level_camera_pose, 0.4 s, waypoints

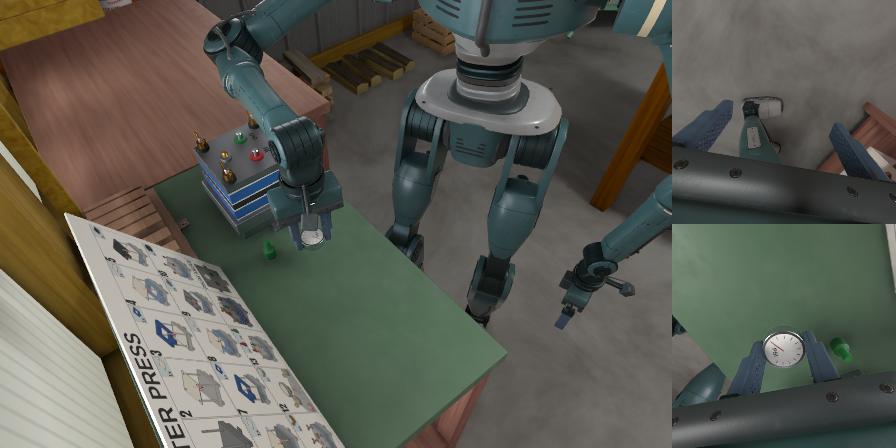R -85 602 493, 0 100 -1, -92 0 -38, 42. L 521 1037 582, 0 100 1, -61 1 -80, 110. Camera 1533, -5 75 65, 100 7 0
R479651373500600499408500462042 L630759395500600501439501420110

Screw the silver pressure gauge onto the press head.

R458619390500600500414500449033
